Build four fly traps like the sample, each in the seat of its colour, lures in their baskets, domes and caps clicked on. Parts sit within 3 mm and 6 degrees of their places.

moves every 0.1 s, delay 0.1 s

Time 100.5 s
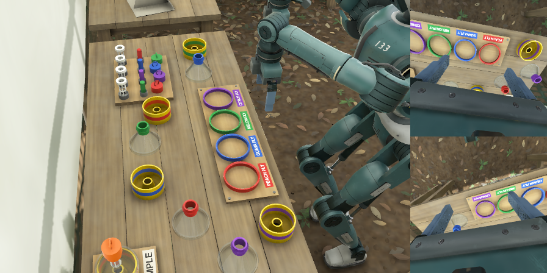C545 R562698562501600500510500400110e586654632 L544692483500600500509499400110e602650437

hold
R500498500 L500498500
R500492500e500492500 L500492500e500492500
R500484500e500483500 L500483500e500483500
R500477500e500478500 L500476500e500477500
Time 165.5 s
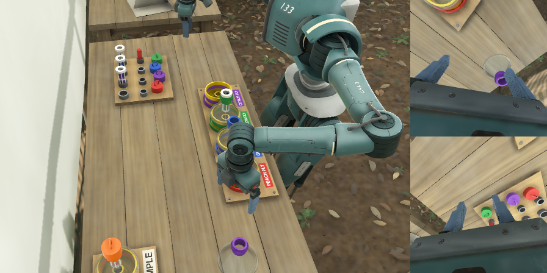C545 R488721613500600500481500402053e531655673 L522727419500600501561500421109e597663415

L503515450
L503516456
L501512469
L500506486
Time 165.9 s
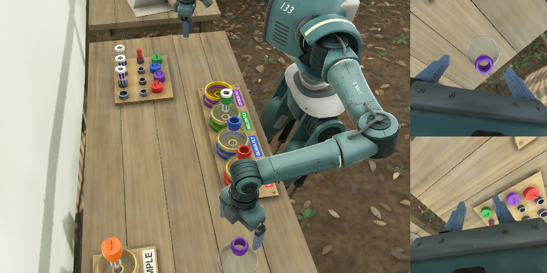C545 R488721613500600500481500402053e531655673 L524734395500600501561500421109e594663415

hold
hold
hold
hold
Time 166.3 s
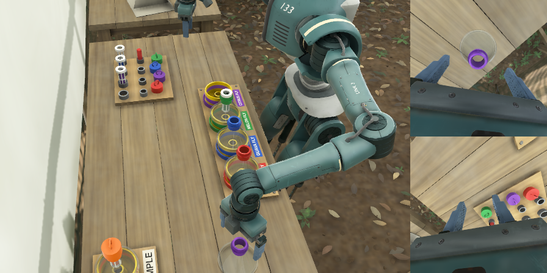C545 R488721613500600500481500402053e531655673 L524735394500600500561500421109e593663415

L500511501500500500460
L500522501500500500460
L500527501500500500460
L499524501500500500464
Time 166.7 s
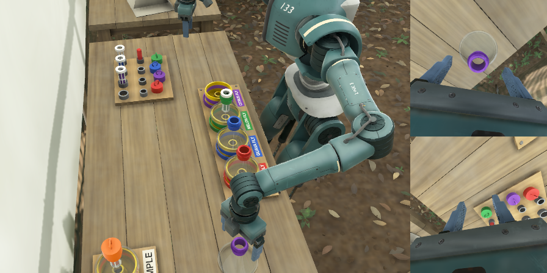C545 R488721613500600500481500402053e531655673 L524740394500600500561500421095e592663415

L500515501
L500506500
hold
hold
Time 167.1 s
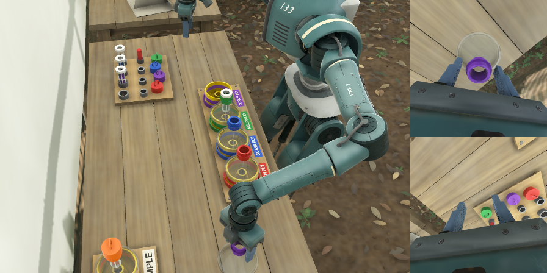C545 R488721613500600500481500402053e531655673 L523747394500600500561500421059e590664414

L500499500500500500480
hold
hold
hold
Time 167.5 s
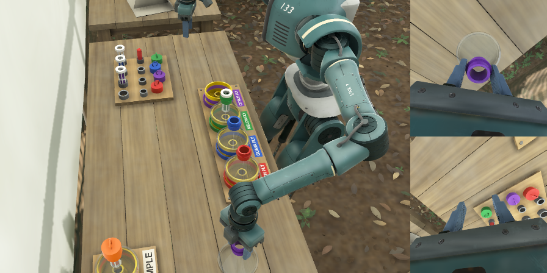C545 R488721613500600500481500402053e531655673 L523746394500600500561500421044e590664414

L500498501
L500486502500500500494
L499472505
L499460515
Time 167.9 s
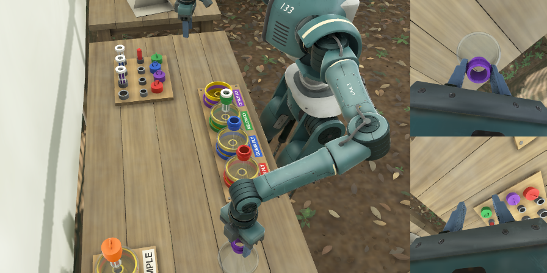C545 R488721613500600500481500402053e531655673 L523743395500600500561500421043e591664414

L498454526
L498455536
L497461542
L497466546
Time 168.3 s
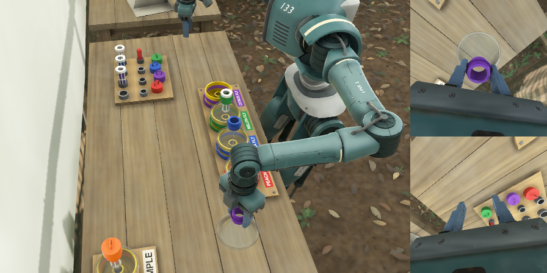C545 R488721613500600500481500402053e531655673 L523724406500600499561499421043e597663415

L497470549501500500500
L496474551
L496476553
L496478555
